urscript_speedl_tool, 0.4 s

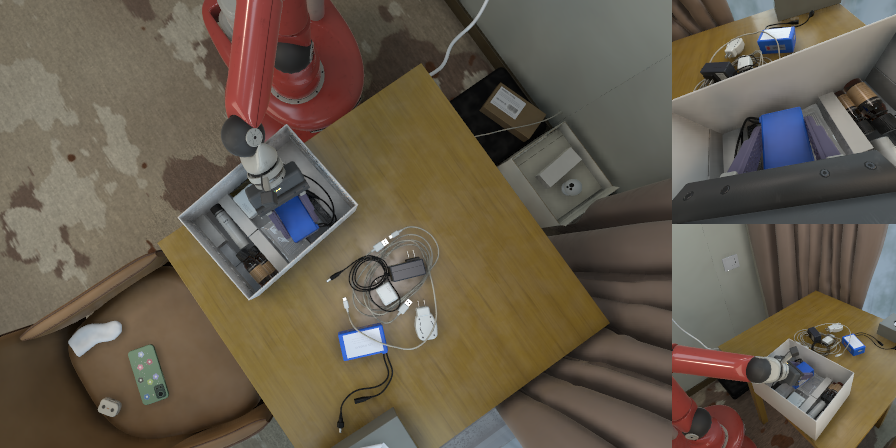R -68 990 73, 40 64 -65, -85 0 -52, 56. Camera 1050, 1 100 7, 100 -1 0

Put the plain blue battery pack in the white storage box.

speedl(in_tool([-0.001, -0.001, 0.003, -0.01, -0.01, -0.01]), a=5)
rq_move(91)
